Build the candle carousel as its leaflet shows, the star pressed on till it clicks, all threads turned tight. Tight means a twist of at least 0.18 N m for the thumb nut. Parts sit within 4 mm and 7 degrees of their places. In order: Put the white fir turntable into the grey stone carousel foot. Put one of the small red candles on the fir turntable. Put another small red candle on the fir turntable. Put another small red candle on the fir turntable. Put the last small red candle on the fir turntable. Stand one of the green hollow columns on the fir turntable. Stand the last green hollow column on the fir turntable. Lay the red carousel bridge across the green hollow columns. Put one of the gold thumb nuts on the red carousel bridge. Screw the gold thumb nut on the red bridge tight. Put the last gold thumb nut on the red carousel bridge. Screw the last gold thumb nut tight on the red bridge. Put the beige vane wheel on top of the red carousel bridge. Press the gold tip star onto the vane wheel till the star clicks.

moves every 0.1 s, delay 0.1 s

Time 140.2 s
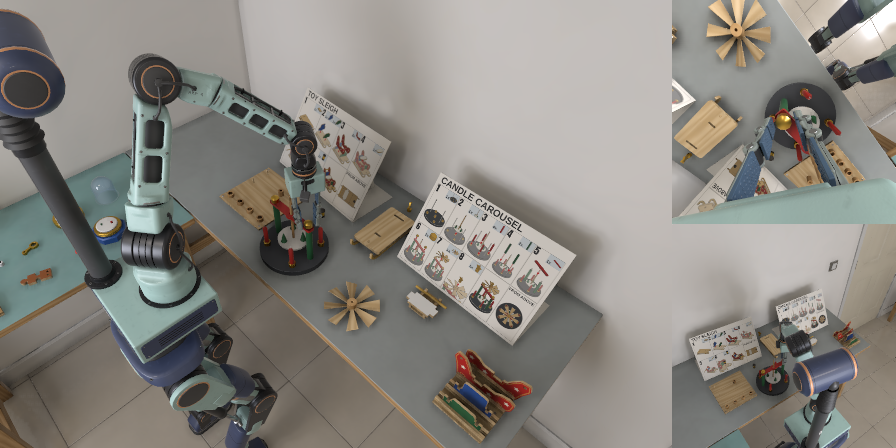C547 R481741483501600500410501457036e411621464

R500500500500446501500
R500500500500446500500
R499500500500445500500
R500500500499447501500e505499494
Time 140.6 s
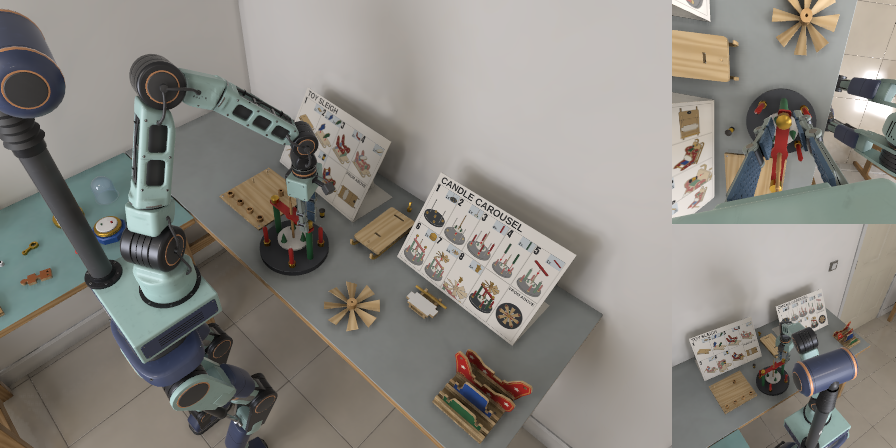C547 R481741484501600500470501405036e414619457

R500500500499447501500
R500500501500445500500
R500500500500445500500
R500500500500445500500
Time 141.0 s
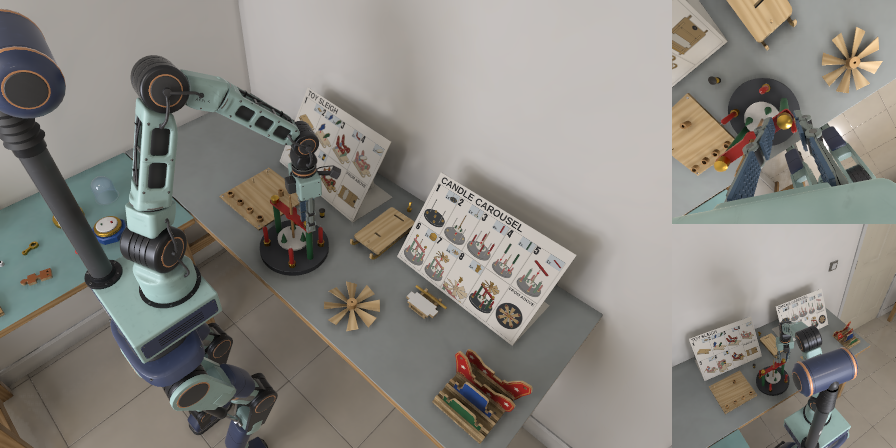C547 R481741484501600500549500413036e417618454

R500500500499447501500
R500500500499446501500
R500500500500447500500
R500500500500445500500
